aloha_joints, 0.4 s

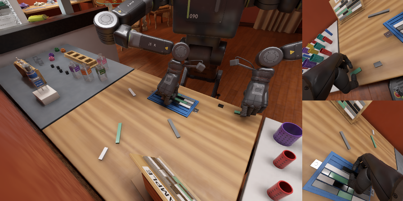R joints 78 21 -110 121 44 -90 123, 326 -39 22, -20 4 -98, 95 -25 -20, 3, tips 17 33 107, 19 58 108, 7 44 65, -10 41 57, -22 41 52. L joints 70 73 -116 141 15 -66 92, 270 252 17, -13 0 -99, -99 -1 13, 10, tips 18 -29 107, 18 -65 108, 6 -44 74, -10 -40 66, -21 -39 60. Torso joints 299. Base. Camera 809 127 490, -64 -37 -67, -45 89 -6
[1.224, 1.283, -2.020, 2.469, 0.259, -1.151, 1.599, 0.10, 0.018, -0.029, 0.107, 0.018, -0.065, 0.108, 0.006, -0.044, 0.074, -0.010, -0.040, 0.066, -0.021, -0.039, 0.060, 1.359, 0.363, -1.921, 2.112, 0.761, -1.577, 2.139, 0.03, 0.017, 0.033, 0.107, 0.019, 0.058, 0.108, 0.007, 0.044, 0.065, -0.010, 0.041, 0.057, -0.022, 0.041, 0.052, 0.299, 0.000, 0.000, 0.000]

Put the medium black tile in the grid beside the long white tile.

[1.224, 1.278, -2.019, 2.466, 0.261, -1.151, 1.600, 0.10, 0.018, -0.030, 0.107, 0.018, -0.065, 0.108, 0.006, -0.044, 0.073, -0.010, -0.040, 0.066, -0.021, -0.039, 0.060, 1.357, 0.369, -1.923, 2.112, 0.758, -1.572, 2.136, 0.00, 0.017, 0.036, 0.105, 0.019, 0.054, 0.106, 0.007, 0.045, 0.065, -0.010, 0.042, 0.057, -0.021, 0.040, 0.052, 0.299, 0.000, 0.000, 0.000]
